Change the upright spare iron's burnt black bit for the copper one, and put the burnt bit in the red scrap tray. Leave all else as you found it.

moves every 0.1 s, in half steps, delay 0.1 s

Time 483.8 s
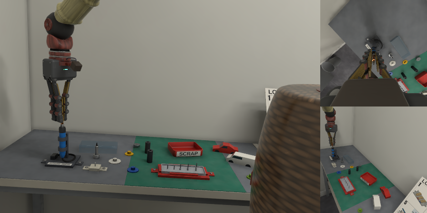C513 R423562457500600500555500584014e500438407

hold
hold
hold
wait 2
R504482500500500500514
R504462500
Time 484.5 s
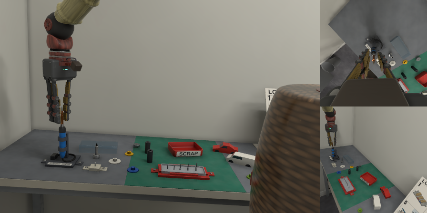C513 R423562457500600500555500584028e500438407

R504432500
R509416500498498501500
R524422509498486501500
R542446518500470500500
R557472526500444500500
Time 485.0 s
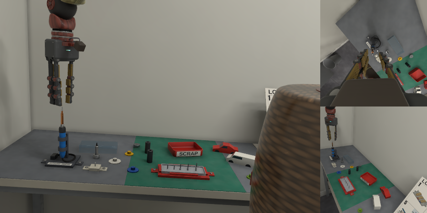C513 R426546458500600500550500587041e503427406

R563490530500424500500
R565500531500414500500
R564506528500412500500
R558516526500412500500
R553526524502412499500
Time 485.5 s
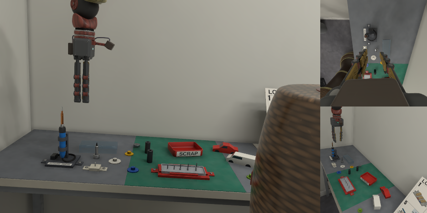C513 R441545465499600500485500599042e511420409

R544542519502410499500
R535550514502410499500
R524556509500412500500
R515560504500412500500
R507562501500412500500
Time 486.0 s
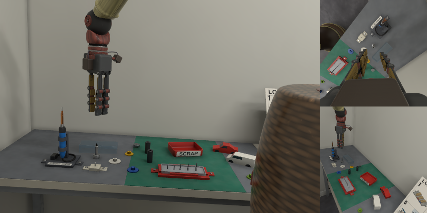C513 R449557470500600500420500560042e514423414

R504564498501412502500
R502568499501422502500
R504574498501434502500
R504560498503460501500
R502540499503484501500
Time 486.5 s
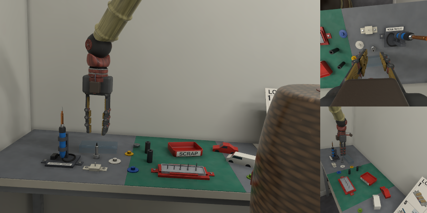C513 R450576470500600499400500497042e511436417

R499514498
R503502496500500500500
hold
hold
R502498499
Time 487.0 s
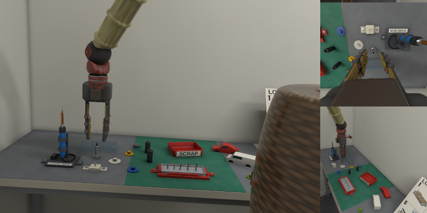C513 R450579470500600500400500494042e510440417

hold
hold
hold
R502506499500500500496
R502520499
R504544498
